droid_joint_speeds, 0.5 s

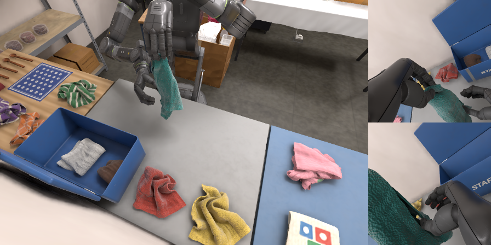R joints 53 18 -58 100 -2 -47 134, 597 71 1000, 42 88 -21, 90 -43 0, 30, tips 15 24 125, 21 70 126, 4 69 125, -13 70 122, -28 72 109. L joints 102 22 -61 87 52 -101 56, 584 92 1182, 17 1 -99, -98 -7 -17, 3, tips 13 -41 122, 21 -58 125, 4 -59 125, -12 -53 122, -28 -54 109. Torso joints 260. Base. Camera 1020 290 1514, -53 -13 -84, -23 97 0

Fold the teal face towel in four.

[0.01, -0.10, -0.01, -0.12, -0.05, 0.03, 0.00, 0.68, 0.000, 0.000, 0.000, 0.000, 0.000, 0.000, 0.000, 0.000, 0.000, 0.000, 0.000, 0.000, 0.000, 0.000, 0.000, 0.00, 0.00, 0.00, 0.00, 0.00, 0.00, 0.00, 1.00, 0.000, 0.000, 0.000, 0.000, 0.000, 0.000, 0.000, 0.000, 0.000, 0.000, 0.000, 0.000, 0.000, 0.000, 0.000, 0.001, 0.000, 0.000, 0.000]
